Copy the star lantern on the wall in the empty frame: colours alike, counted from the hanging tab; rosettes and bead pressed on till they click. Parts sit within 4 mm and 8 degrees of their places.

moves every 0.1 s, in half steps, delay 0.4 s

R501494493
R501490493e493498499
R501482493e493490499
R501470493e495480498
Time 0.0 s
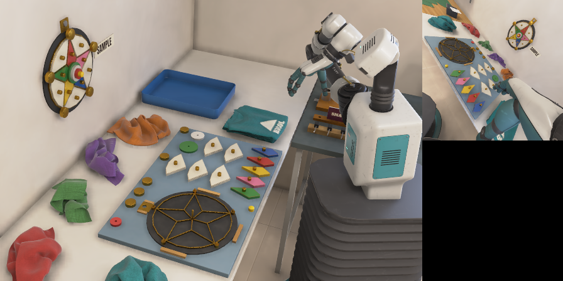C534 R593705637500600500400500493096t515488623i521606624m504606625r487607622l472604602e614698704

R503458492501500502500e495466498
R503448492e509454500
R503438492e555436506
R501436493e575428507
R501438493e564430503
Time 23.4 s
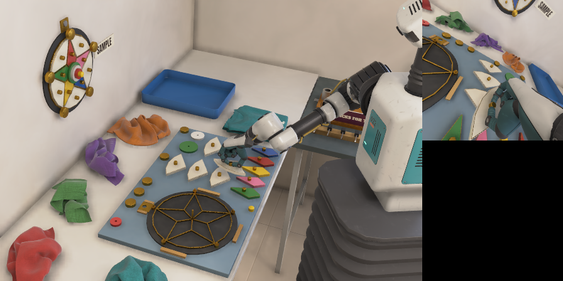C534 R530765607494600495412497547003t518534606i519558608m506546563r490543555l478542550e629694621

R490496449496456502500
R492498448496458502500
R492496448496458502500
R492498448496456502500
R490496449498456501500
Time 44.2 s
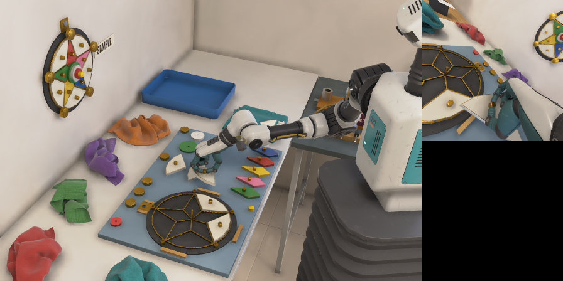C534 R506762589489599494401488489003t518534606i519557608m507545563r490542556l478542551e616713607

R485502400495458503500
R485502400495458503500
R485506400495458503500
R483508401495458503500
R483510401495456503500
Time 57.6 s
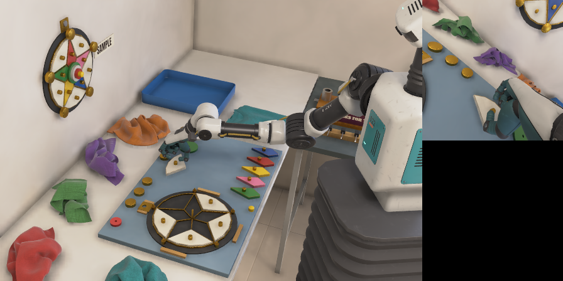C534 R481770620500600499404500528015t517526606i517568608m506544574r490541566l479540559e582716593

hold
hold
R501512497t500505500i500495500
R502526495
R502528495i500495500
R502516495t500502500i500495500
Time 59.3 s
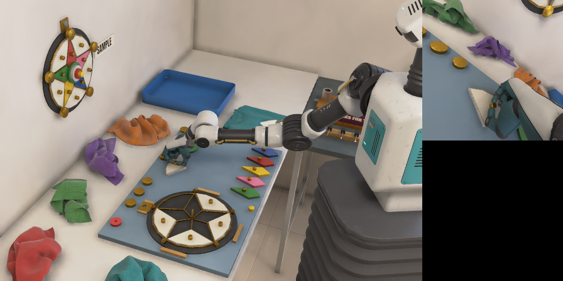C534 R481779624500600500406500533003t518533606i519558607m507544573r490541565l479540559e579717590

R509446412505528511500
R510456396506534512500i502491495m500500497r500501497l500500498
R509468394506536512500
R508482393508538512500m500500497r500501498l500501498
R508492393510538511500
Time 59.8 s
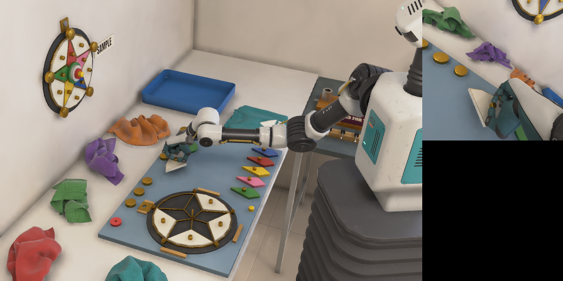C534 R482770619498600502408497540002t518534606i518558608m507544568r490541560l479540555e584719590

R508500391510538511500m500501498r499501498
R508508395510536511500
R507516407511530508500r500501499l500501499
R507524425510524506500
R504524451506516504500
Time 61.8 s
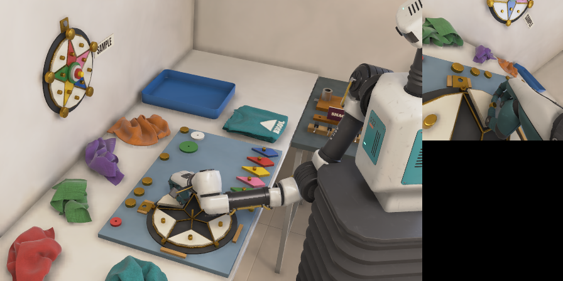C534 R485775573485597520447475581003t518534606i519558608m507545563r490543556l478542551e587730545

R497506504479500486500
R497504504484500490500
hold
hold
hold
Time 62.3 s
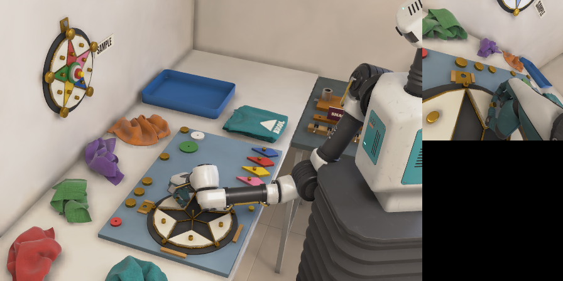C534 R486777571493599508446489583003t517534606i519558608m507545563r490543556l478542551e585729546

R502496499t501503498i501495497
Rt500500499i500499500
R502494499t500498500i500502500
R502490499t500495501i500504500
R502480499t499491501i499511499m500499503r500499502l500499501
R504472503500502500500m500499507r500497503l500499503
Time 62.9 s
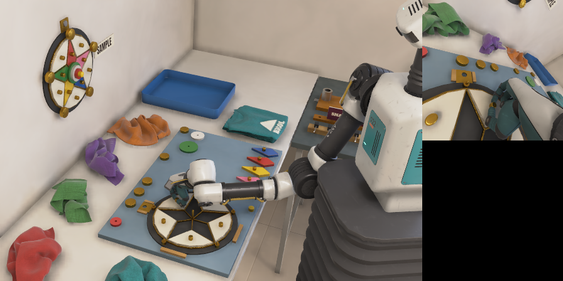C534 R486777572496600503446495584003t518534606i519558608m507545563r490543556l478542551e582729547

R511462521499510498500t500497500i499505500m500498507r500498506l500499503
R524458548499522498500i499501500m500500506r500499504l501499506
R542460584499538498500m500500504r500500503
R558470610499550498500m500500503r500500502l500500503
R568478622499556498500r500500502l500500502
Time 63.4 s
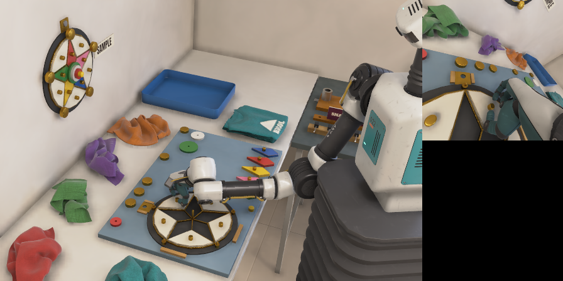C534 R486775572496600503446495584016t517525607i518567608m507544566r490541558l478541552e583729547

R575484621499560498500r500500502
R582486618499560498500m500500501r500500502
R588490612499562498500r500500502l501499501
R593492608499562498500
R597494603499562498500
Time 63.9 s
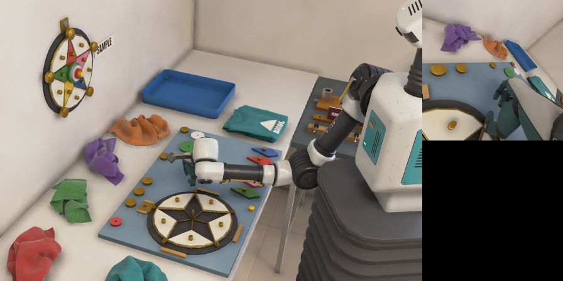C534 R496767592498600503475497597016t517525607i517568608m507543573r490540563l478540558e584729561

R602496601499560498500
R610500597499560498500
R615502590499560498500
R618504584499560498500
R619506576497560499500
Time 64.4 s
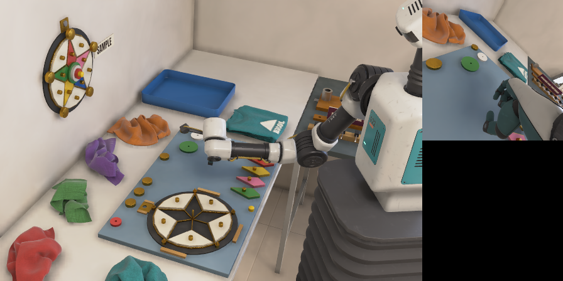C534 R517766620499600502525499597016t517525607i517568608m507543574r490540566l479539560e591725583

R618510570498558501500
R608514558498550501500
R590518544498542501500
R561520527497528499500
R537518515499518498500
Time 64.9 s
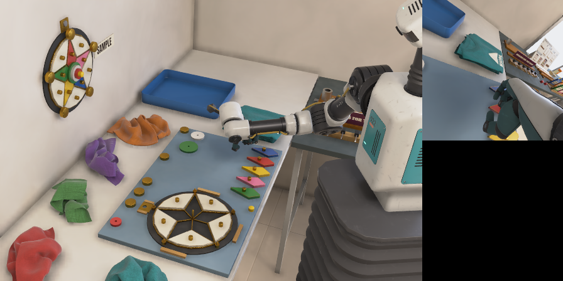C534 R544768642500600501569499573016t517525607i517568608m507543574r490540566l479539560e606710610

R515510504
R506502499
hold
hold
hold
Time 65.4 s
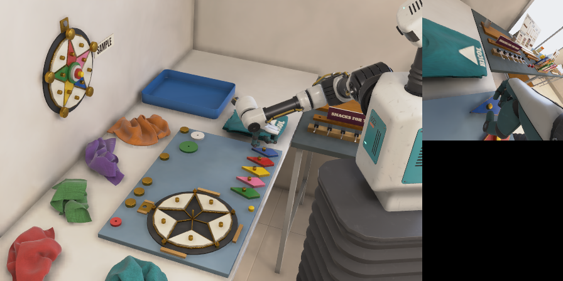C534 R563773652500600500587500549016t517525607i517568608m507543574r490540566l479539560e614693623

R502512495t500505500i501495500
R503526492501500502500
R503528492i500495500
R502516495t500502499i500495500
R501506497i500495500
Rt500502500i501495500
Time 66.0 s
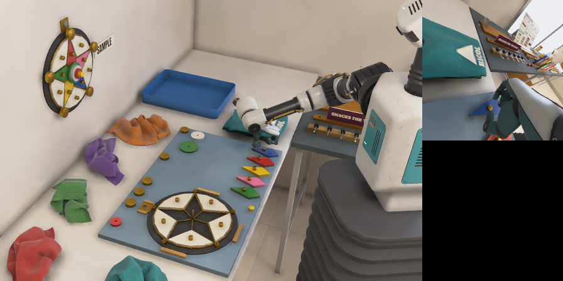C534 R564774652500600500588500548014t517526607i517567608m507543574r490540566l479539560e614695622

Rt500503500i501495500
Rt500504500i501495500
Rt500500499i500499499
Rt500503498i500497497m500500499r500500499l500500499
R498490496500498500500t501506497i501494496m500500497r500500497l500500497
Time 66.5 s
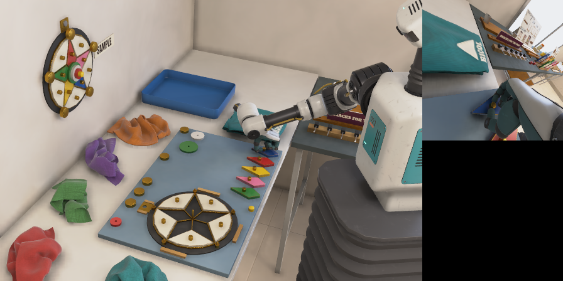C534 R564779652499600500588501548005t517531606i518559608m507543574r490540566l479539560e615700619

R496480493500494500500t501508496i501492496
R494470488502486499500m500500497r500500497l501500497
R489466479500478500500t501508496i502491495m500500497r500500497l501501497
R485468470501468502500m500500497
R482470464501462502500m500500497r500500497l500500498
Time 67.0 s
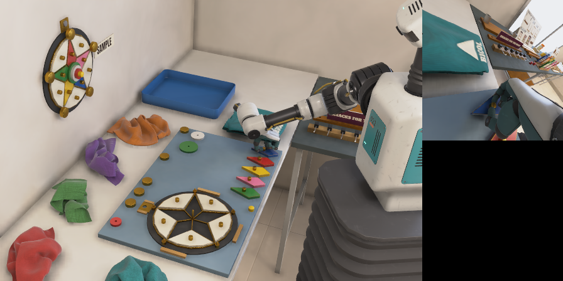C534 R564778651499600500588501548002t518533606i518557608m507543572r491540564l479539558e615700619

R482474460501458502500m500500497l500500498
R482478460501456502500i501490495m500500497r499501497l500500498
R480482461501456502500
R480484461498456501500m500500497l500501498
R480486461498456501500
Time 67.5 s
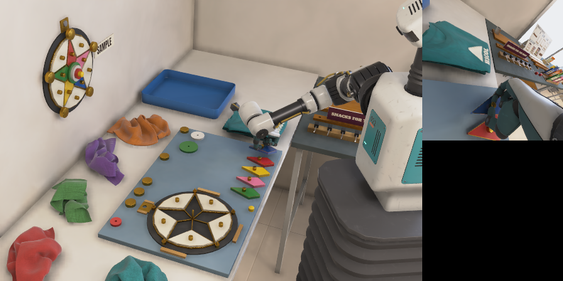C534 R561771646498600501574501567002t518534606i519558608m507543568r491540560l479539554e618692623

R478486462499456503500m500501498r500501499l500501499
R479488459499458503500
R479488459501458502500
R480490461501456502500m500501500r500502499l500501499
R480492461499456503500
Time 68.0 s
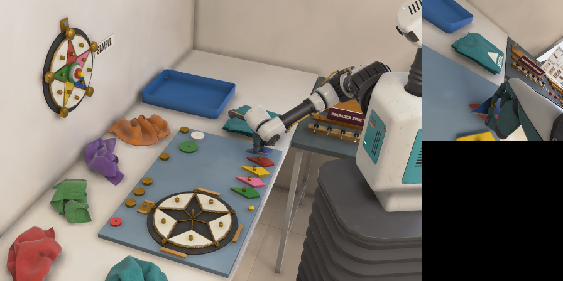C534 R557768636497600499544502590002t518534606i518557608m507543563r490541557l479541552e621689625

R478492462499456503500
R478492462498458501500
R477492460498458501500
R477492460499456503500
R477494460499456503500
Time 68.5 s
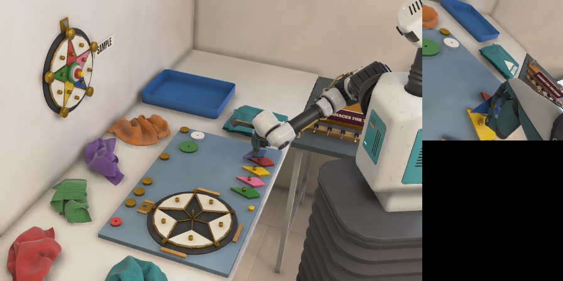C534 R552766627496600498510502600003t518534606i518557608m507545563r490543556l478542551e626692623

R480494461498456501500
R479494459498458501500
R477494460496456502500
R477496460496456502500
R477496460498456501500
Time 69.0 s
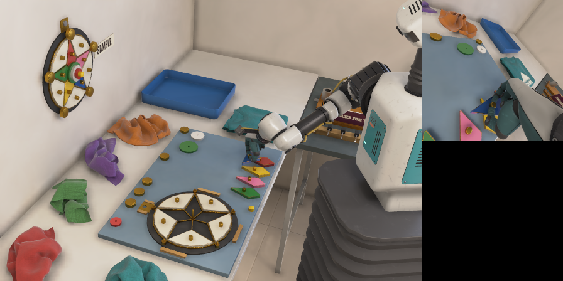C534 R547764618496600496473503596003t518534606i518557608m507545563r490543556l478542550e630693622

R477496458498458501500
R477496460498458501500
R477496460496456502500t500507496
R477498460496456502500
R477498460498456501500
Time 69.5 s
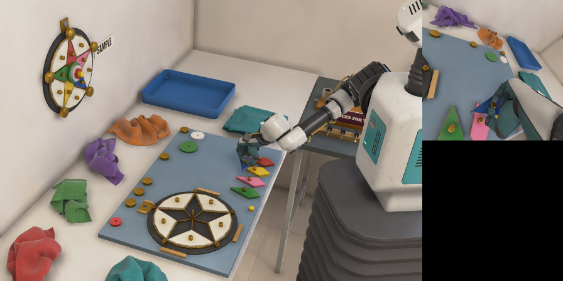C534 R543764609498600493441505580003t518534606i518557608m507545563r490543556l478542550e631691622

R477498460497458499500
R477498460497458499500
R477498458497458499500
R477498458498456501500
R477498460497456499500
